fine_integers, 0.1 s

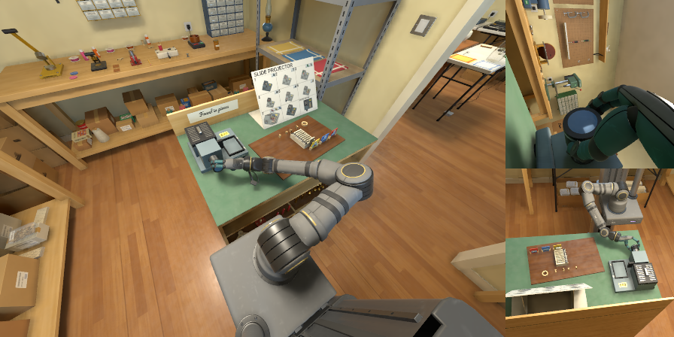R 470 18 78, 70 50 -50, 0 71 71, 44, tips 13 11 105, 20 68 105, 5 68 105. Base. Camera 4 120 640, 53 -31 -79, -51 -86 0
46995,1774,7833,3773,22114,9172,4395,1326,1148,10452,1961,6801,10523,504,6805,10537,0,0,0

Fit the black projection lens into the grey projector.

48653,1699,7819,3787,22097,9160,2924,1404,2942,10151,1894,5983,10430,565,5981,10311,-5,14,-1
